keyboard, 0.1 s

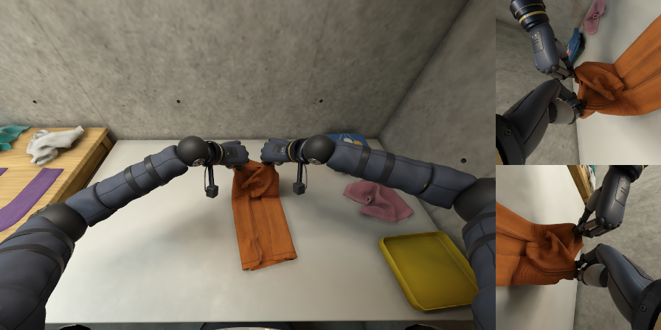R 83 492 447, 8 87 49, -95 -7 29, 0, tips 14 49 124, 24 58 127, 4 46 125, -12 47 121, -27 49 109. L -39 491 429, -7 89 46, -96 7 -28, 0, tips 13 -43 124, 23 -52 126, 6 -48 126, -13 -46 122, -27 -49 109. Base. Head 0 49. Camera 647, 0 75 66, 100 0 0

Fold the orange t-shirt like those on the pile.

-
